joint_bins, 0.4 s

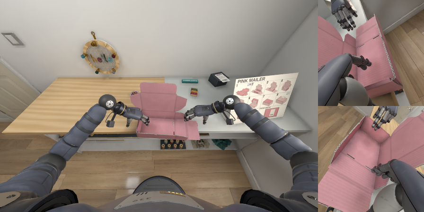R joints 32 53 -41 95 99 -66 -64, 479 -223 66, 2 14 -99, 13 98 14, 96, tips 15 -13 123, 21 105 124, 4 107 124, -13 108 121, -27 102 104. L joints 26 35 -32 108 71 -82 -41, 447 127 80, 0 0 -100, -13 99 0, 96, tips 15 12 123, 23 -106 124, 6 -106 126, -9 -40 66, -21 -39 59. Torso joints 725. Base. Head 0 50. Camera 127 0 632, 64 0 -77, 0 -100 0

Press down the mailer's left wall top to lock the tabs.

128 128 128 128 128 128 128 255 128 128 128 128 128 128 128 128 128 128 128 128 128 128 128 122 128 125 115 127 137 110 254 128 128 128 128 128 128 128 128 128 128 128 128 128 128 128 128 128 128 128 128 128
